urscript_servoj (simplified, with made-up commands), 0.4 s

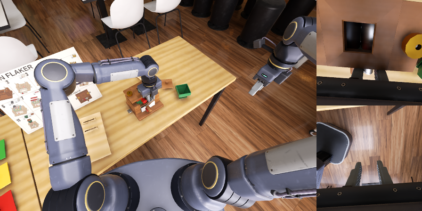R joints 18 0 -4 98 -19 75 -48, 348 -415 299, 0 0 -100, 49 -87 0, 32. L joints 2 66 48 84 -65 73 -84, 492 -18 97, 0 0 -100, 50 -87 0, 19. Torso joints 493. Base. Camera 41 -9 733, 53 -6 -84, -11 -99 0
right: servoj([0.3219, -0.0013, -0.0661, 1.7053, -0.3394, 1.3129, -0.8385])
right: rq_move(180)
left: servoj([0.0266, 1.1534, 0.8306, 1.4616, -1.1308, 1.2786, -1.4671])
left: rq_move(210)
set_torso([0.493])
set_base([0.000, 0.000, 0.0000])

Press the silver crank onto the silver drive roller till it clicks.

right: servoj([0.3214, -0.0030, -0.0656, 1.7036, -0.3392, 1.3161, -0.8388])
left: servoj([0.0275, 1.1360, 0.8649, 1.4540, -1.1210, 1.3195, -1.4691])
left: rq_move(177)
set_torso([0.492])
